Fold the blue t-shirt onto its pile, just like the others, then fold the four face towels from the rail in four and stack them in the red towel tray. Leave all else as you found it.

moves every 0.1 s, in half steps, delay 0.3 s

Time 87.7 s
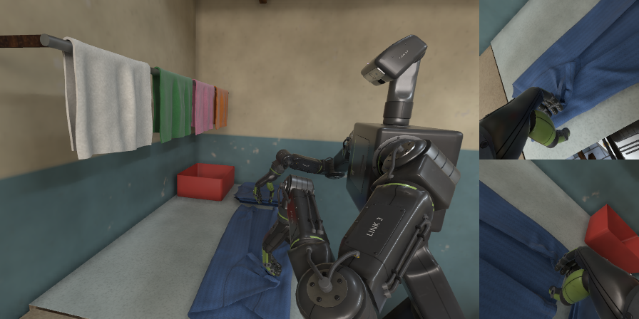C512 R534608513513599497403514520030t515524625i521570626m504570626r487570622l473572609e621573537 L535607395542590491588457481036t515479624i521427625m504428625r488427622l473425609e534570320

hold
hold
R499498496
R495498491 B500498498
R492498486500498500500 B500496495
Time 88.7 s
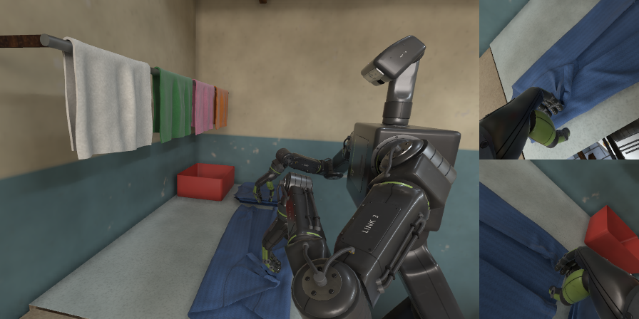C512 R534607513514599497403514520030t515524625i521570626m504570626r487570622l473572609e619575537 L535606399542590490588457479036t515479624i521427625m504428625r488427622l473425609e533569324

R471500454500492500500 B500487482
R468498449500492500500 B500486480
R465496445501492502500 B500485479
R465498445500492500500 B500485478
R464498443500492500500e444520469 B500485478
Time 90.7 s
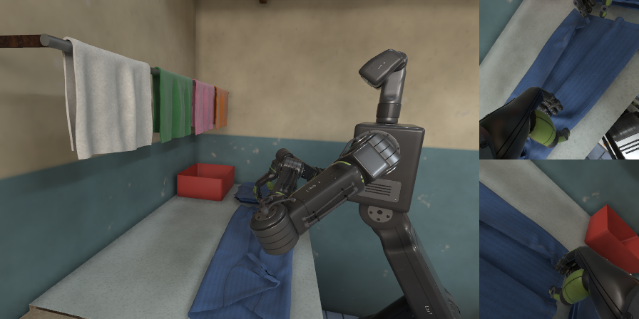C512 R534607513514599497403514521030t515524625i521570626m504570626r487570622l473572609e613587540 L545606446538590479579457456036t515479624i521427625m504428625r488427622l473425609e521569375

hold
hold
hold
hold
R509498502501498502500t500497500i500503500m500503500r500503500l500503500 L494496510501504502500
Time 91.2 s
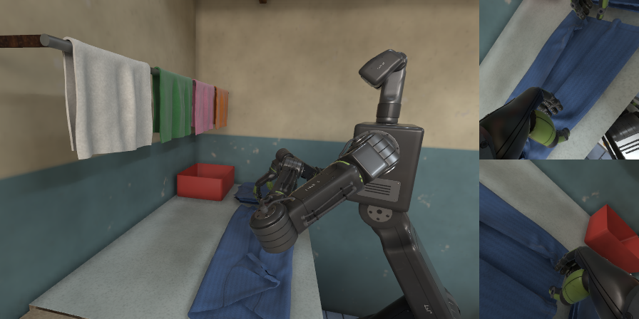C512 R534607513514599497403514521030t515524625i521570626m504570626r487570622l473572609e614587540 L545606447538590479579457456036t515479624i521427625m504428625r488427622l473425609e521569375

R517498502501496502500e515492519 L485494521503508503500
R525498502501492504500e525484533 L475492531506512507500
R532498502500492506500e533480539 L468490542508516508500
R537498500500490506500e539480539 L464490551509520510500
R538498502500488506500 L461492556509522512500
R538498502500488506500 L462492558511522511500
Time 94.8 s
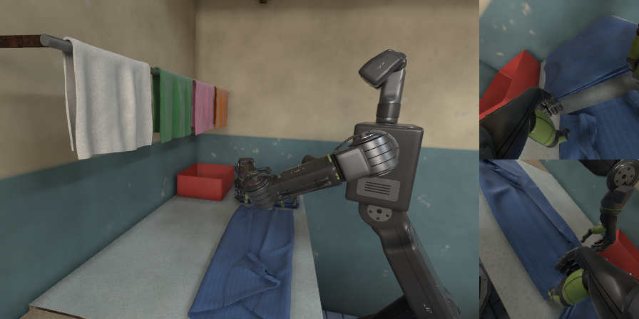C512 R562613515500600500403500477036t515521625i521572626m504573626r487572622l473575609e651577558 L511613525499600500505500400036t515479624i521427625m504428625r488427622l473425609e520568426

R498514499 L498514492499500498500
R498510499 L498510494
R499508498 L498506494
R501504498499500498500 L499502496
hold
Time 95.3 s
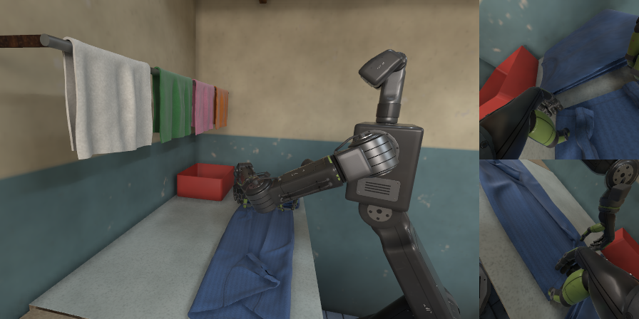C512 R561618515500600500403500477036t515521625i521572626m504573626r487572622l473575609e651578557 L510618524500600499505499400036t515479624i521427625m504428625r488427622l473425609e521570425

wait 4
L501496498
hold
hold
hold
R501500498 L501500498
R501502498 L501504498
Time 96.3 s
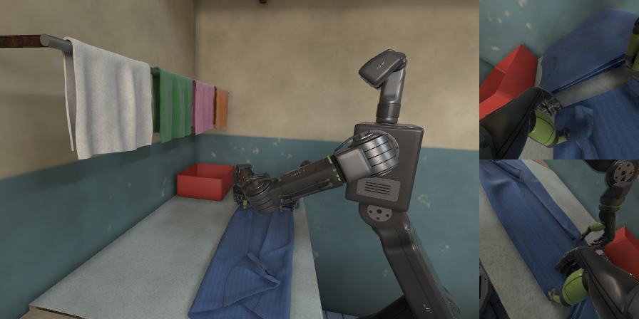C512 R561619515501600500403500477036t515521625i521572626m504573626r487572622l473575609e651578557 L510619524500600500505499400036t515479624i521427625m504428625r488427622l473425609e521570425

R501506498 L501506498
R499506498 L501506496
R499506496 L501506496
R501506496 L499506498
R501504498 L501506498
R501504498 L501506498
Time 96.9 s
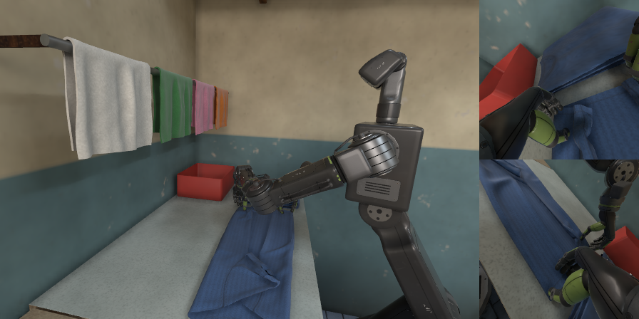C512 R561621515501600500403500477036t515521625i521572626m504573626r487572622l473575609e651579557 L510621523500600500505500400036t515479624i521427625m504428625r488427622l473425609e521570425

R501506498 L501508498
R501506498 L501508498
R501506498
L501508498500500500500m500499500
hold
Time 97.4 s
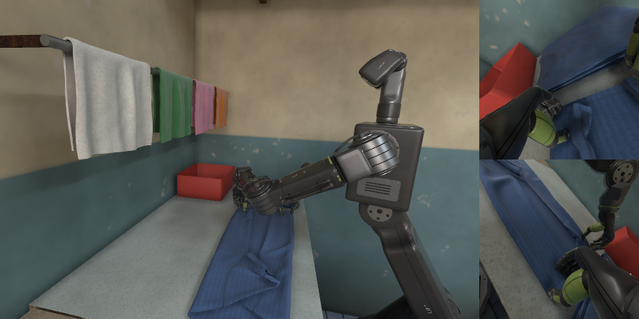C512 R561622515500600500403500477036t515521625i521572626m504572625r487572622l473575609e652579556 L510622524500600500505500400036t515479624i521428625m504428625r488427622l473425609e522571425

Lt501499500
Rt500500499
Lm500498501
Lt501498500
Rt500504500i500495500m500496500r500494500l500496500 Lt501494500i500504501m500503501r500505500l500504500
R499506498m500495500 L500508494t500494500i500504500m500504500l500505500
R498506499i500495500r500494500l500496500 L502508491t500494500i500505500m500505500r500505500l500505500
R498506499t500503500i500494499m500496500r500494500l500495500 L501508489t500494500i500507500m500505500r500505500l500505500
R497506497t500503500i500494500m500496500r500494500l500495500 L501508487t500494500i500506500m500505500r500505500l500505500
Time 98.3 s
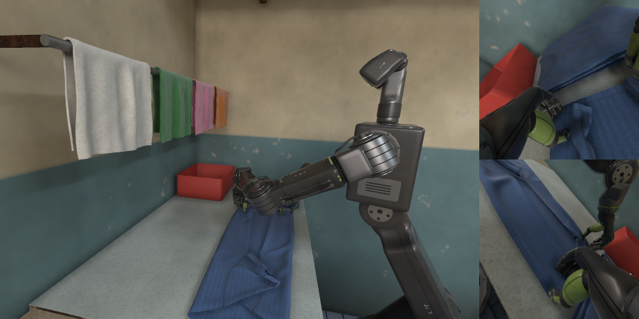C512 R561622515499600500403499477031t515524624i521569626m504570625r487568622l473572609e652579556 L510622524500600501505501400032t515477625i521429626m504431625r488431622l472428609e522571425

Rt500504500m500496500r500494500l500495500 L501508487t500494500i500507500m500505500r500505500l500505500
R498506499i500495500m500496500r500494500l500494500 L501508487t500494499i500508499m500505500r500505500l500505500
R498508499t500504500i500494499m500496500r500494499l500494500 L501508489t500493499i500508499m500505500r500505500l500505500
R497506497t500504500i500494499m500496500r500494499l500494500 L501508489i500508499m500505500r500505500l500505500
R497506497t500505500i500495500m500496501r500494500l500494500 L501508487t500495500i500507500m500505500r500505500l500506500
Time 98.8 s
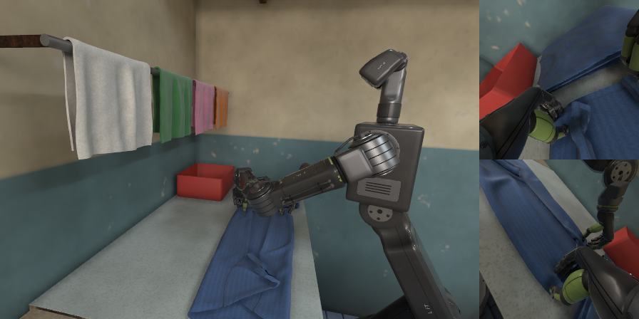C512 R559622514500600499403499477021t515527624i521563626m504564625r487559622l472564610e650580556 L510622522500600501505501400019t515471625i521436626m504438625r488438622l472436609e522572423

R498506499t500505500i500496500m500496501r500495500l500494500 L501508487t500495500i500507500m500505500r500506500l500506500
R498506499t500506500i500496500m500496500r500495500l500494500 L501508487t500495500i500502499m500506500r500506500l500506500
R497508497t500506500i500495500m500495500r500495500l500494500 L501510487t500494500m500506500r500506500l501506500
Rt500507499i500495500m500495500l501495500 Lt501493499m500507499r500506500l501506500
R502506499t500503499i500495500m500496500 Lt501492500m500502499
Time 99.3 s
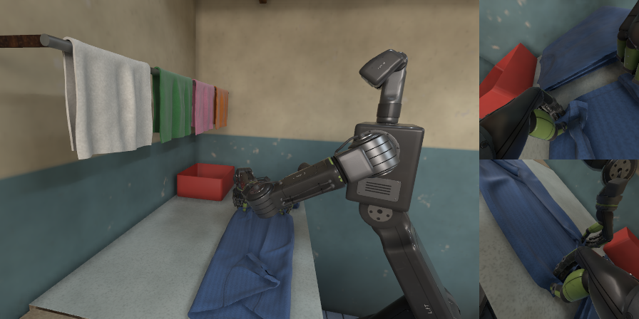C512 R558622514500600499403500477011t515531625i521556625m504557625r487551622l472554610e648580556 L510622521500600501505501400007t514465625i521443627m504445626r487447622l472445609e521572422

R502506499i500494499m500495500 Lt501491497i499505499m500505498r500502499l500501500
Ri500493498m500495500 Lt503477491i499512496m501509496
Rm500495500 L500508494t505465482i499519492m501513494l500500499
Rt501509498m500499499 Lt505462479i499520491m501514493r500501500l500501500
Rt502524492i499490496m500496497 Lt505463480
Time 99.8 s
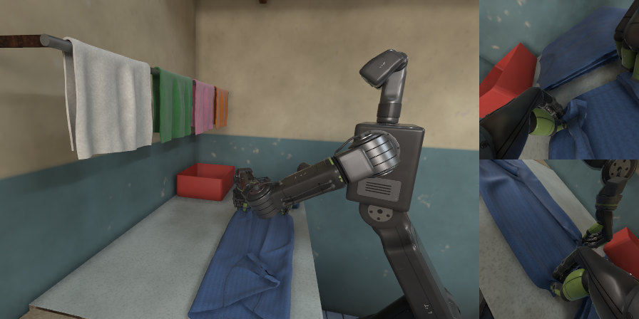C512 R557622514500600500403500477004t515531625i521550625m504551626r487547622l473549610e648581555 L510622520500600501505501400002t515462625i521444625m504446626r487452622l472450610e521572421

Rt504536485i498484492m501493495
Rt505538481i498481490m501491495 Lt507463480
hold
Ri498480490
hold
R499502498t505537482i498479490m500490495 L498504494
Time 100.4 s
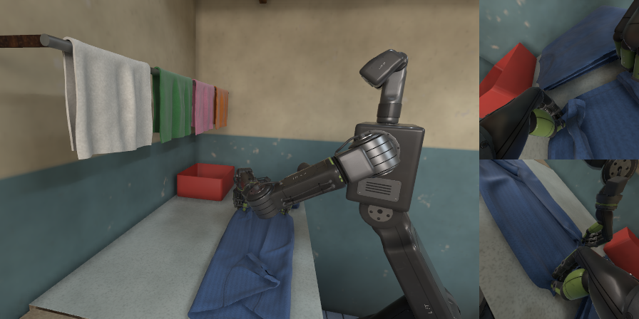C512 R558622514500600500403500477000t515535624i520550625m505550625r487547622l473549610e648581555 L510622520500600501505501400000t513460625i516444625m501447626r487452622l472451610e521572421

R500494494 L497496490
R499482490 L496484486
R498468484502502501500i497478489m502489494 L496468485
R496456478t505535482m503489495 L495456483
R497452474500502500500 L497450480500500500500
R497450472500504500500i497477489 L498450476
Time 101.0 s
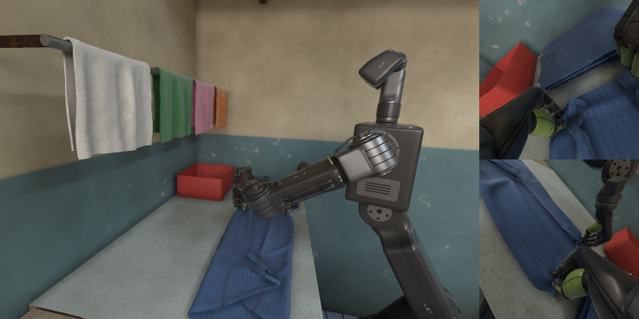C512 R557618512500600500402500478000t514541623i522550626m502549625r487547622l473549610e646581556 L509619518500600500505500400000t513460624i516444625m501447626r487452622l472451610e520571419

R494450469500504500500 L495450474500502500500
R493452465500504500500 L495450474500504500500
R494454462502504499500 L497454472
R494454462502504499500 L498456469499502498500
R494456460500504500500e443508480 L498454469500504500500
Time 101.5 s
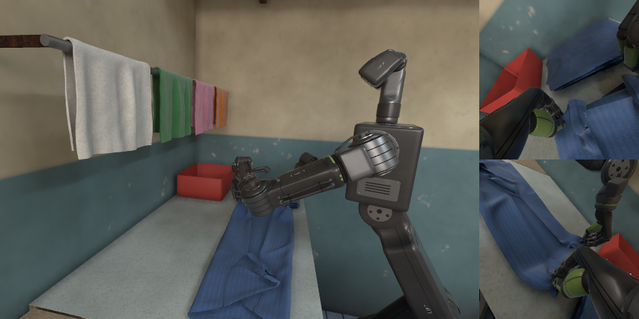C512 R556606505500600500402500481000t515541623i522550625m508550626r487547622l473549610e636581555 L508606512500600500504500400000t513460624i516444625m501447626r487452622l472451610e516566414

R494458460500504500500 L498456468
R494458460500504500500 L500458469500504500500
R495456458500504500500e435480488 L500456471499504498500
R495458458500506500500e432466495 L500458469498504499500
R494460460500506500500e432460495 L500458471500504500500
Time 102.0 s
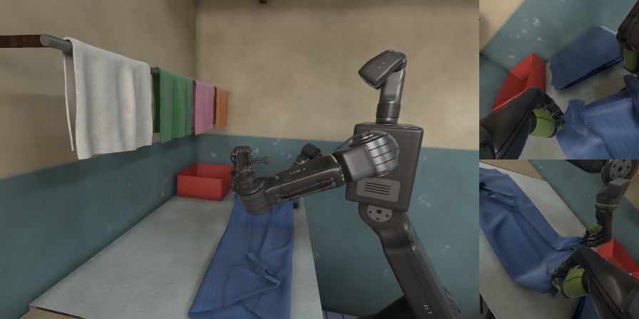C512 R554594494500600501401500485000t515541623i522550625m508550626r487547622l473549610e621582550 L507594504500600500501500400000t513460624i516444625m501447626r487452622l472451610e513562407

R493460458500506500500e433460491 L500460471500504500500
R493460458500506500500e434456487 L500460469500504500500
R495460458500504500500e436452486 L500460469500504500500
R495462458500504500500e440450485 L502462470500504500500
R495466460500506500500e446450483 L503466474498504501500
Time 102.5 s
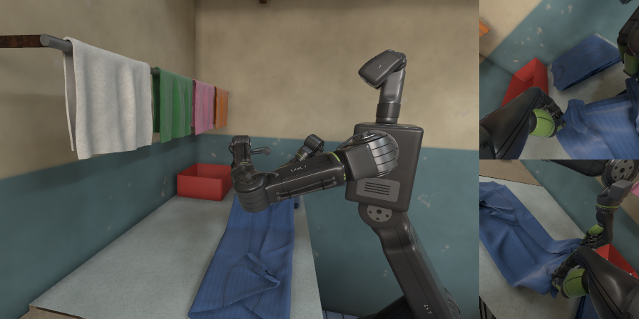C512 R552583483500600501400500490000t515541623i522550625m508550626r487547622l473549610e602571547 L507583496500600500497500400000t513460624i516444625m501447626r487452622l472451610e511557401

R495472466e457454485 L503470479500504500500
R498478476500504500500e468462490 L502478483
R500484484e480474493 L501486489500502500500
L503492495
hold
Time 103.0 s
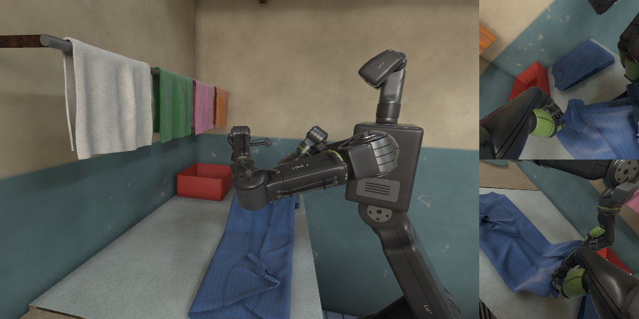C512 R550575473500600501400500495000t515541623i522550625m508550626r487547622l473549610e589559543 L507575489500600500494500400000t513460624i516444625m501447626r487452622l472451610e510554396

hold
hold
hold
hold
L505498503
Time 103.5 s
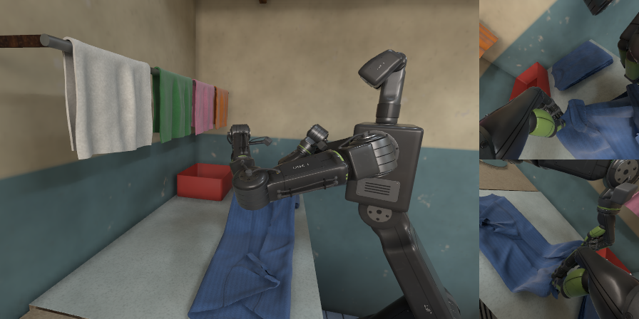C512 R550575472500600501400500495000t515541623i522550625m508550626r487547622l473549610e587557542 L507575489500600500493500400000t513460624i516444625m501447626r487452622l472451610e510553395

R504498501
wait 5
R502498501 B500502502
B499509510
B497521524
B494534539
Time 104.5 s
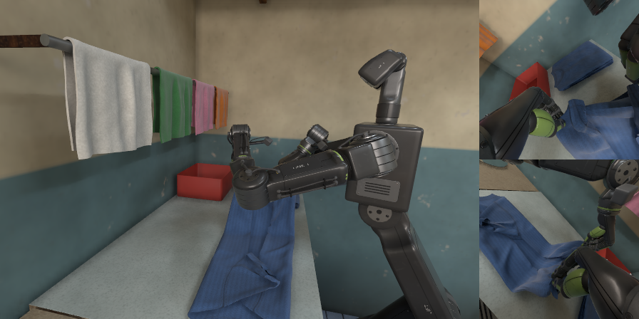C512 R550575472500600501400500495000t515541623i522550625m508550626r487547622l473549610e587557542 L507575489500600500493500400000t513460624i516444625m501447626r487452622l472451610e510553395

B492544550
B492549556
B492550557
B492547554
L507496511 B493540546
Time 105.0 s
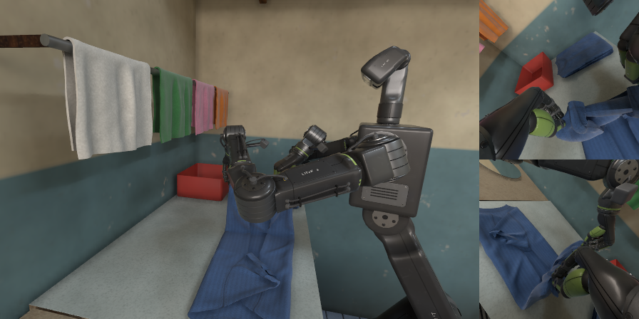C512 R539575442500600501402501479000t515541623i522550625m508550626r487547622l473549610e565557517 L494575452500600500509500400000t513460624i516444625m501447626r487452622l472451610e512553360

B495529534
L505496509498500501500 B497516519
L503498510
hold
hold
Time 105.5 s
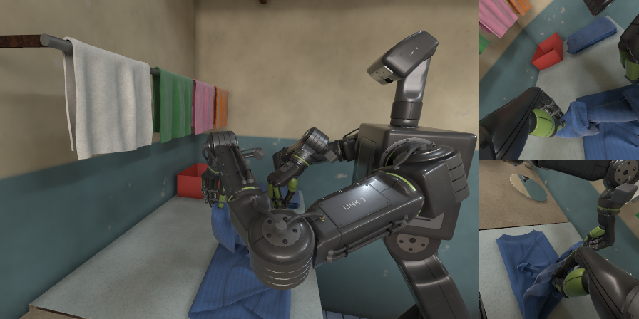C512 R533575412500600501406501465000t515541623i522550625m508550626r487547622l473549610e549557491 L488575415500600501523500403000t513460624i516444625m501448626r487452622l472451610e518553328

hold
hold
hold
hold
hold
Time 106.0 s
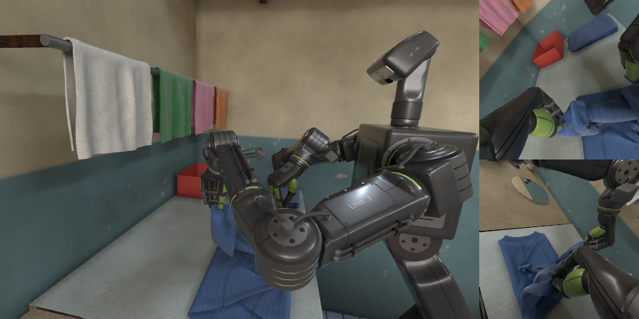C512 R533575413500600501406500465000t515541623i522550625m508550626r487547622l473549610e548557490 L488575416500600499523499403000t513460624i516444625m501448626r487452622l472451610e518553327

hold
hold
hold
R501502489500498500500 L502500493502502501500
R499506482500496500500e493486498 L501506487504504501500
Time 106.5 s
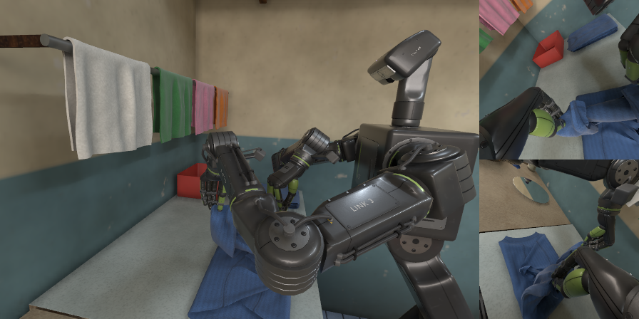C512 R533575413500600501406500465000t515541623i522550625m508550626r487547622l473549610e548557490 L488575416500600500524500403000t513460624i516444625m501447626r487452622l472451610e518553327

R497510472500494500500e488476495 L501512479506504500500
R495514464498492501500e487474491 L499516473509506502500
R493520458498490501500e488478485 L500518469509508502500
R492522456500488500500e490492478 L499522467511508501500
R494524456500488500500e493504473 L499524467511510501500i503521491
